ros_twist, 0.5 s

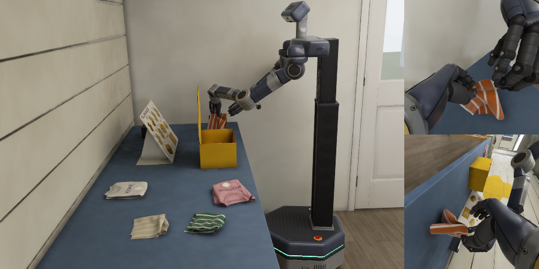R 445 -186 131, 86 11 -50, -12 99 0, 59, tips 15 10 124, 21 83 125, 4 83 125, -13 84 122, -27 85 110. L 530 -181 120, 1 -17 -98, -10 98 -17, 2, tips 16 -41 123, 21 -58 125, 4 -57 125, -13 -55 122, -28 -56 109. Base. Camera 260 2282 728, 15 -95 -29, -99 -14 -4

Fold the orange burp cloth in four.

right_twist: {linear: {x: 0.064, y: 0.007, z: -0.036}, angular: {x: 0.00, y: 0.00, z: 0.00}}
right_gripper: {position: 0.049}
right_thumb: {thumb_x: 0.000, thumb_y: 0.013, thumb_z: 0.000}
right_index: {index_x: 0.002, index_y: -0.009, index_z: 0.000}
right_middle: {middle_x: 0.000, middle_y: -0.008, middle_z: -0.002}
right_ring: {ring_x: 0.000, ring_y: -0.004, ring_z: 0.000}
right_little: {little_x: 0.000, little_y: -0.004, little_z: 0.000}
left_twist: {linear: {x: 0.000, y: 0.000, z: 0.000}, angular: {x: 0.00, y: 0.00, z: 0.00}}
left_gripper: {position: 0.000}
left_thumb: {thumb_x: 0.000, thumb_y: 0.000, thumb_z: 0.000}
left_index: {index_x: 0.000, index_y: 0.000, index_z: 0.000}
left_middle: {middle_x: 0.000, middle_y: 0.000, middle_z: 0.000}
left_ring: {ring_x: 0.000, ring_y: 0.000, ring_z: 0.000}
left_little: {little_x: 0.000, little_y: 0.000, little_z: 0.000}
cmd_vel: {linear: {x: 0.000, y: 0.000}, angular: {z: 0.000}}
